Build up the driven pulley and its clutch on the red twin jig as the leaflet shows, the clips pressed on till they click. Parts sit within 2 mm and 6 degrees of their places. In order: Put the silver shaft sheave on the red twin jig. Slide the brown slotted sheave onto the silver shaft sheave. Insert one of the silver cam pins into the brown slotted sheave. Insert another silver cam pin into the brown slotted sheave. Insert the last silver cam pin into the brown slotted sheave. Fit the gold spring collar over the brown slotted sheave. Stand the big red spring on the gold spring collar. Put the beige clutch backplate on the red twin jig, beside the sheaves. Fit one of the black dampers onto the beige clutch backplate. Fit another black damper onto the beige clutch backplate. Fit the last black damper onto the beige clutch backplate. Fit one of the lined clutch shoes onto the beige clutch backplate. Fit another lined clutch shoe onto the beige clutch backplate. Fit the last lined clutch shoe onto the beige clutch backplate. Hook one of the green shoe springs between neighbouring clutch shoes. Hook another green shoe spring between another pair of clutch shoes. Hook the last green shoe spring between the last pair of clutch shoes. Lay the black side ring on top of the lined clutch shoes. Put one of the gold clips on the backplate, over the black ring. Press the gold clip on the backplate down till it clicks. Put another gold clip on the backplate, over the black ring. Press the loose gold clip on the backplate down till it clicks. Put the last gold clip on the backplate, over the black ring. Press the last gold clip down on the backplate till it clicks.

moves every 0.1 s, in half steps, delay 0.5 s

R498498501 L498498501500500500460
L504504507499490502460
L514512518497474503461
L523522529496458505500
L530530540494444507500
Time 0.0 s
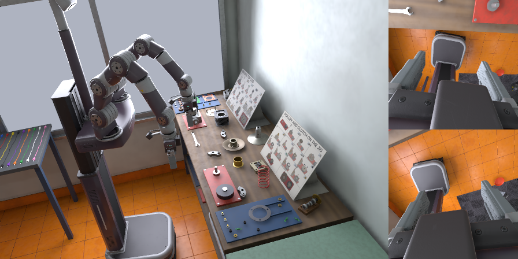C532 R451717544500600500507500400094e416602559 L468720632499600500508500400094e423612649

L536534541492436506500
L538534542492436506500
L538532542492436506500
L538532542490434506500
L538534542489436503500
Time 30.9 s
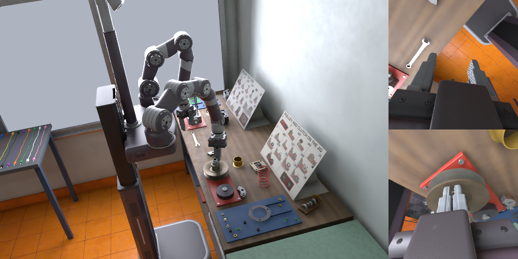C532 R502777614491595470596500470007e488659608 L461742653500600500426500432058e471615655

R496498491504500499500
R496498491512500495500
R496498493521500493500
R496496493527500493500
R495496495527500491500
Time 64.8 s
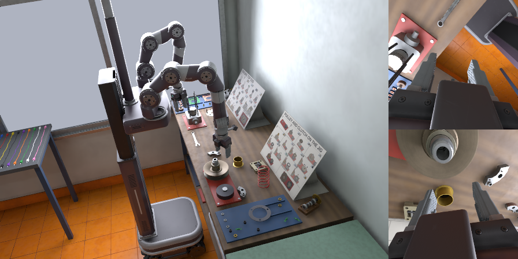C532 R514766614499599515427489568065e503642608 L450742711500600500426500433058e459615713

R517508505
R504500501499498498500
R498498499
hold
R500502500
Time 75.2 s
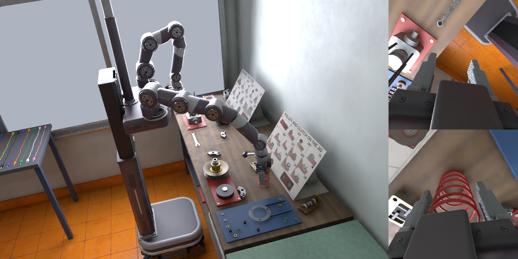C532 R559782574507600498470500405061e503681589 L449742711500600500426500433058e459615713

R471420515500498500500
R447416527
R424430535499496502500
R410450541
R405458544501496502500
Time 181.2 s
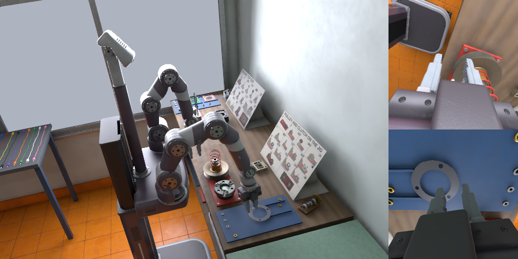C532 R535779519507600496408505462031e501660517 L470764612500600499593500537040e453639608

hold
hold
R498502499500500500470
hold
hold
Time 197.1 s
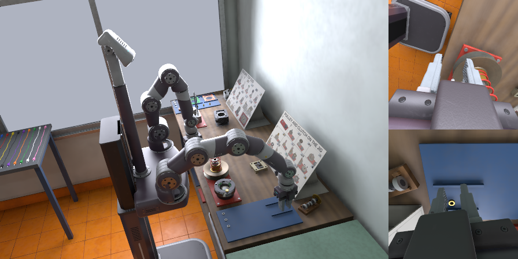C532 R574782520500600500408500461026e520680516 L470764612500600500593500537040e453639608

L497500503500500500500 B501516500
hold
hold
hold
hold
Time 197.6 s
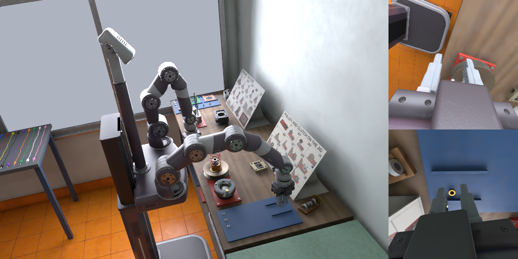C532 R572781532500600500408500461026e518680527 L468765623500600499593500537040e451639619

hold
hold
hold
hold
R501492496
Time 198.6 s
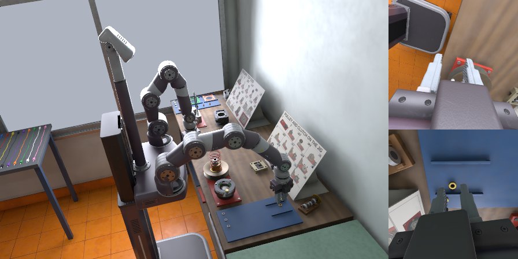C532 R572781532500600501408500461026e518680527 L468764623500600500593500537040e451639620

R497526503
R496550505
R497550503
R499536502498500499500
R498520501
R498504499501500498474
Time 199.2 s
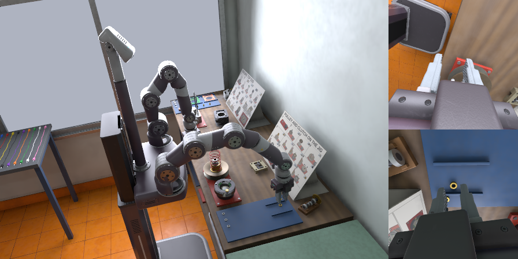C532 R572780531500600501408500461026e519681527 L468764623500600500593500537040e451639620

R498498499
R498498499500500500500
hold
R498494501
R495472503500498500500
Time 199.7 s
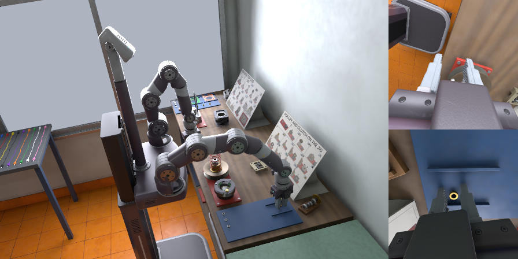C532 R572791532500600500408500461026e521687528 L468764623500600500593500537040e451639620

R490446506500494500500
R467438522500484500500
R442444538500470500500
R424460547499460502500
R416474553499456504500
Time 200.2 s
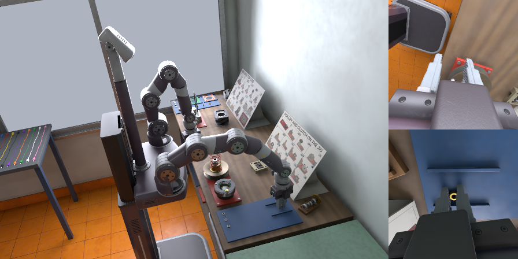C532 R572790532500600500408500461015e520685528 L468764623500600500593500537040e451639620

R414482555501454502500
R414482555501454502500
R414482555501454502500
R413482557499454502500
R413482557499454502500
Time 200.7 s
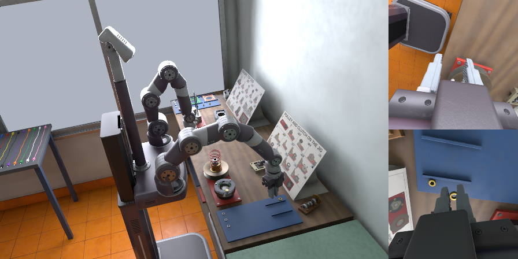C532 R559777540501600500420500440015e510668534 L468764623500600500593500537040e451639620

R414482555501454502500
R417484552501456502500
R422484549501460502500
R442488538501470502500
R462492523501480502500
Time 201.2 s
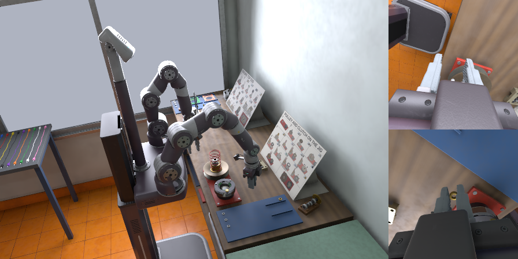C532 R536772555501600499453500412015e497657542 L468764623500600500593500537040e451639620

R480496511499490502500
hold
hold
hold
R499508498
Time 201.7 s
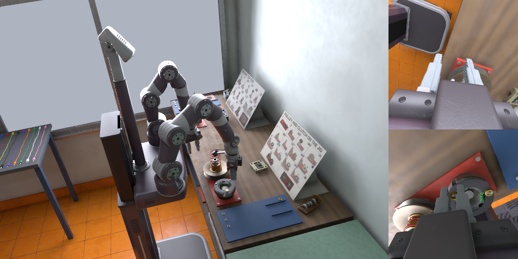C532 R517769568500600500487500401015e487652548 L468764624500600500593500537040e451639620

R498516499
R500520500
R498520499
R499516498
R500512500
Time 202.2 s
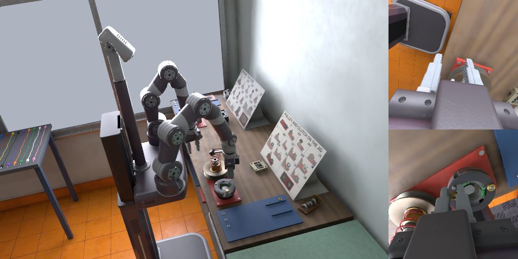C532 R516769568500600499488499401015e487652549 L468764624500600500593500537040e451639620

R498512499
R498510499
R498506499
hold
hold
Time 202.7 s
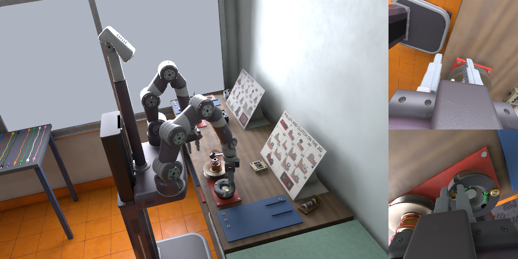C532 R516774568500600499488499401015e489656550 L468764624500600500593500537040e451639620

R499502498500500500510
R499502498500500500508
hold
hold
R498494499
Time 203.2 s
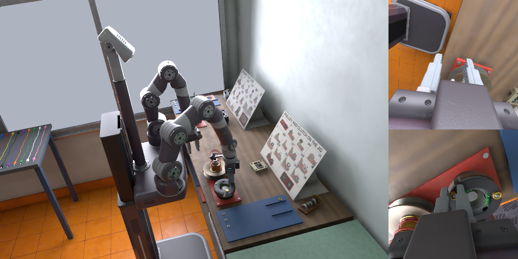C532 R516776568500600499488499401016e490657551 L468764623500600500593500537040e451639620

R494484500502500501500
R494480500
R496484499
R498490499
hold
hold
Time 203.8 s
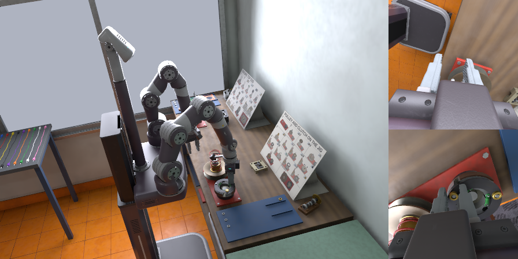C532 R516775568500600500488500401023e489656550 L468764624500600500593500537040e451639620

R500498500501500498477
hold
R498498499500500500500
hold
R498500499
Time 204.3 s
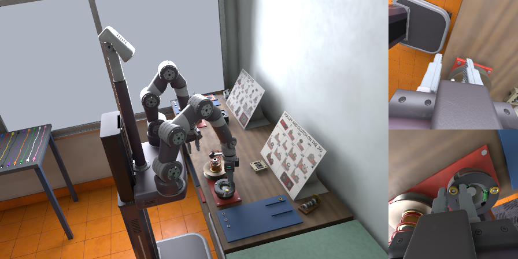C532 R516772568500600500488500401023e488654550 L468764624500600500593500537040e451639620

R498504499
R499510498
R499510498
R498508499
hold
R498506499
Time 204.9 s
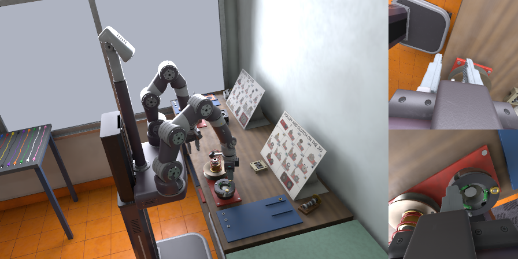C532 R516773568500600500488500401000e488654550 L468764624500600500593500537040e451639620

hold
hold
R498514499
R498520499
R498520499
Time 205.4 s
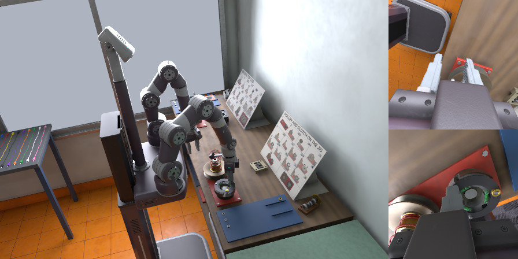C532 R516774568500600500488500401000e489655550 L468764623500600500593500537040e451639620

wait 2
R505492497499494502500
R514468494500486500526
R535462485502466501500
R551476475500448500500
R560498471500440500500
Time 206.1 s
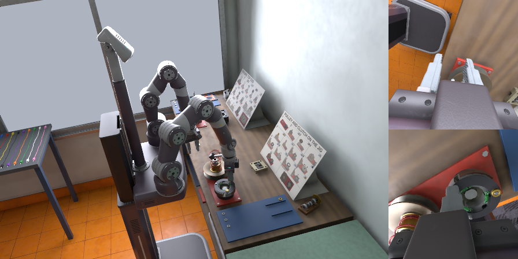C532 R516774568501600500488500401000e489656550 L468764623500600500593500537040e452639620

R564510472500440500500
R564514472500440500500
R562514472501438498500
R562514470499438498500
R562514470499438498500
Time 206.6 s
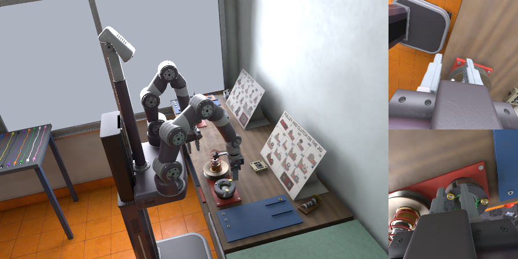C532 R526769564500600501523501403026e492654546 L468764623500600500593500537040e451639620

R564512472501438498500
R562514472501440498500
R562514470499440498500
R562514472499440498500
R564512472501438498500
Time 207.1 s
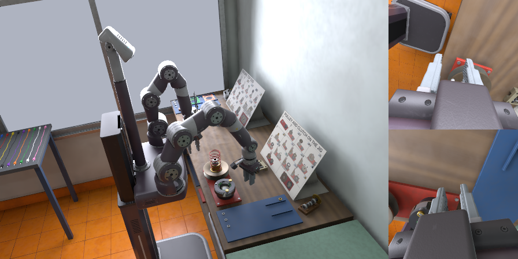C532 R542773557499600500568501427026e503662542 L468764623500600500593500537040e451639620

R564512472501440498500
R559514473501442498500
R553512475499448498500
R538508484499464498500
R522502489501478498500
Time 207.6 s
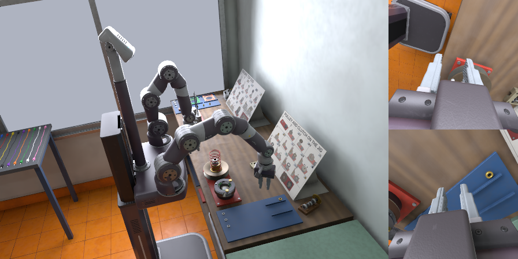C532 R559777550499600500597501475026e512672537 L468764623500600500593500537040e451639620

R509500496501490498500
hold
hold
hold
R500524500
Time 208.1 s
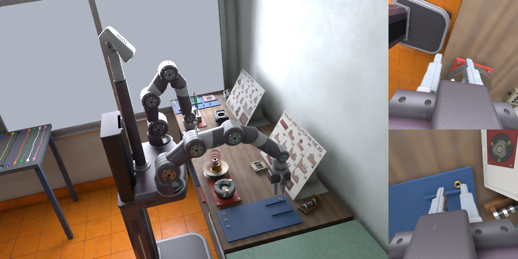C532 R573780544499600500598501520026e518682534 L468764623500600500593500537040e451639620

R499548502
R498550501
R498538501499500498500
R498520499
R496504499501500498474
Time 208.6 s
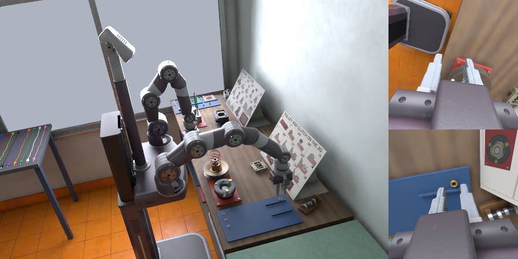C532 R574781544500600500597500522026e519684535 L468764623500600500593500537040e451639620

hold
R498498499500500500500
hold
R500494500
R498470501
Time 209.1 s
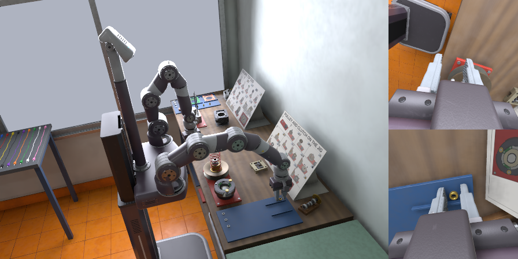C532 R574791544500600500597500522024e521690535 L468764623500600500593500537040e451639620

R491444502500502500500
R466432509500512500500
R439432516499522502500
R417452522499532502500
R403474527499538502500
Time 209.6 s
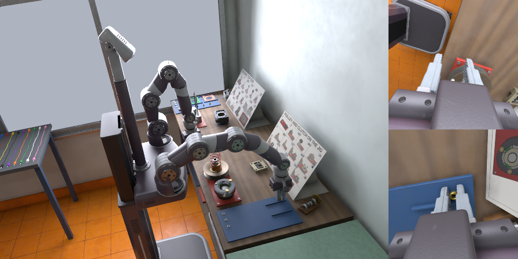C532 R574790544500600500597500522015e520688535 L468764623500600500593500537040e451639620

R399486528499540502500
R397488527501540502500
R394488529501540502500
R394488529501540502500
R397488527499540502500
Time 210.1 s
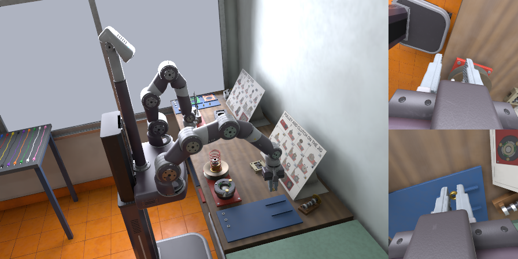C532 R560775548501600500600499504015e509668538 L468764623500600500593500537040e451639620

R397488527499540502500
R394490529501540502500
R396490529501540502500
R401488526501538502500
R408490524501536502500
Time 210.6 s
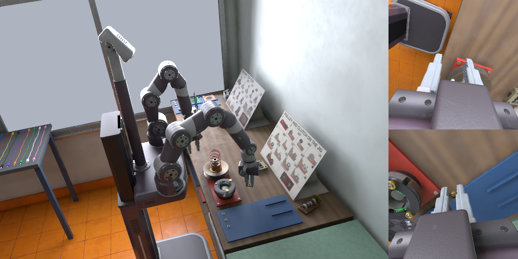C532 R533772555501600500594499467015e495656542 L468764623500600500593501537040e451639620

R429492517501528502500
R451496511501518502500
R476498506
hold
hold
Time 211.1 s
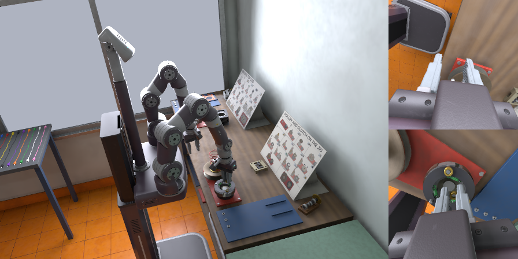C532 R506770563501600499576499435015e480649547 L468764624500600500593500537040e451639620

hold
R500506500
R498516499
R498520499
R498518499
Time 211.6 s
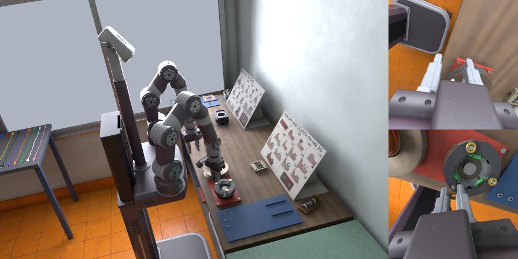C532 R497769565500600500569500427015e476648547 L468764623500600500593500537040e451639620

R498516499
R500514500
R500512500
R498510499
hold
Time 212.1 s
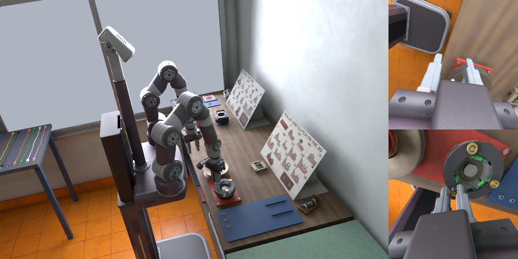C532 R497772565500600500569500427015e479651549 L468764624500600500593500537040e451639620

hold
R498502499500500500510
R499502498500500500508
hold
hold
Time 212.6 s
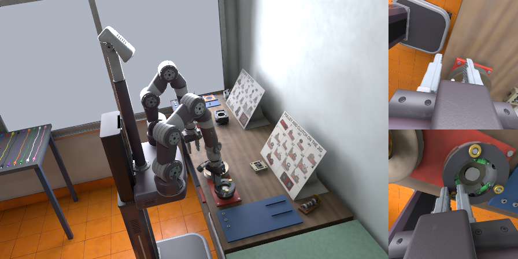C532 R497776565500600500569500427015e480653551 L468764623500600500593500537040e451639620

R498498499
R498490499
R497480497
R497480497
R499488498
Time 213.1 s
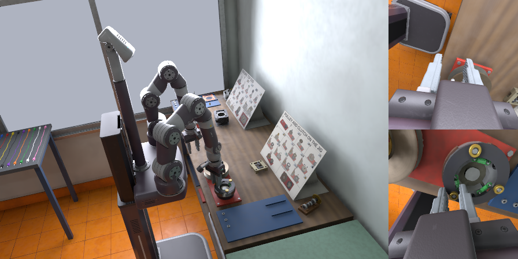C532 R497776565500600500569500427023e480653551 L468764624500600500593500537040e451639620

R500494500
hold
hold
R498498499500500500478
hold
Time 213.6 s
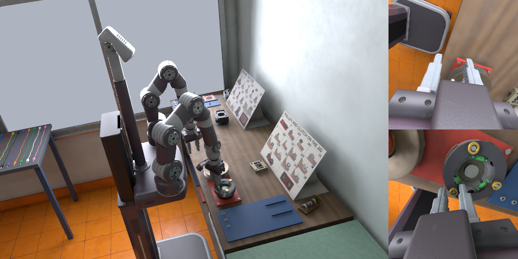C532 R497773565500600500569500427023e478650549 L468764623500600500593500537040e451639620

hold
hold
R501500498
R501506498
R498510499
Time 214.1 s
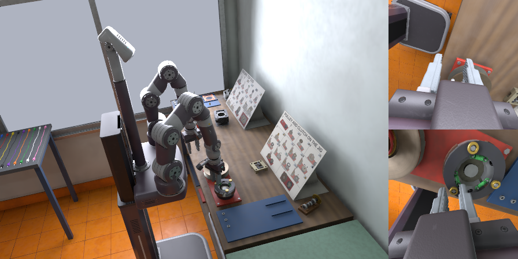C532 R497772565500600500569500427000e478650549 L468764624500600500593500537040e451639620

R498510499
R500508500500500500500
hold
hold
hold
R498514499
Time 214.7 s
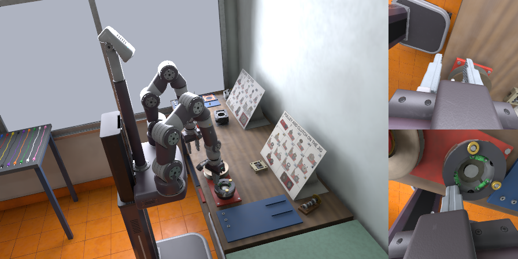C532 R497774565500600500569500427000e479651550 L468764623500600500593500537040e451639620

R498520499
R498520499
hold
hold
R498496499
R496468499499500502540
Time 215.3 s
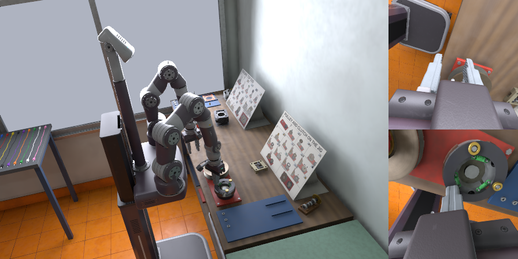C532 R497774565500600500569500427000e480652550 L468764623500600500593500537040e452639620

R490430497500500500540
R483406495500500500540
R481404495500500500532
R481412495
R487434496
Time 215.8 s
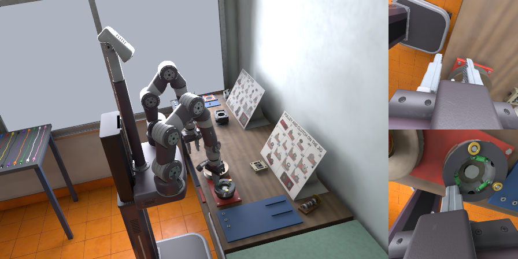C532 R497773565500600499569500427000e478650549 L468765624500600500593500537040e451639620

R492458498
R496478499e490490493
R498492499e500494500
Re501498502
hold
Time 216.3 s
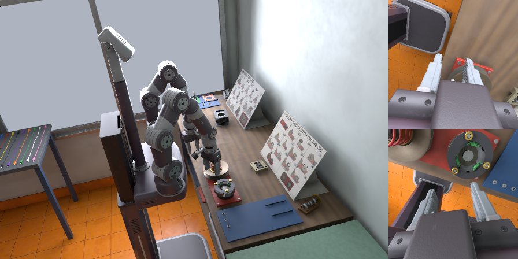C532 R493750564501600500569500427060e461637536 L468764623500600500593500537040e451639620

hold
hold
hold
hold
hold
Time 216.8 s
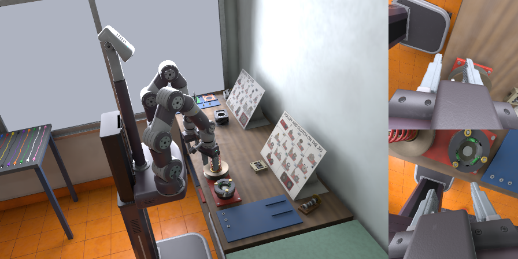C532 R492747564500600499569500427060e460635535 L468764623500600500593500537040e452639620

hold
hold
hold
hold
hold
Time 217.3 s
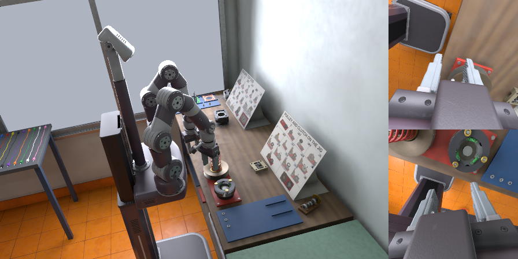C532 R492746564500600499569500427060e460635535 L468764623500600500593500537040e452639620

hold
hold
hold
hold
hold
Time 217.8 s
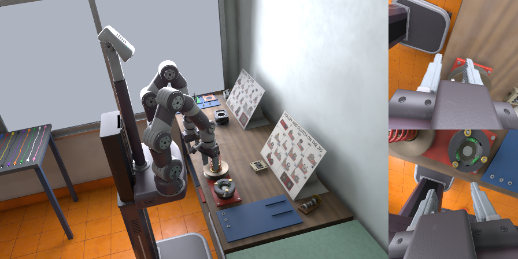C532 R492746564500600499569500427060e460635535 L468764623500600500593500537040e452639620

done
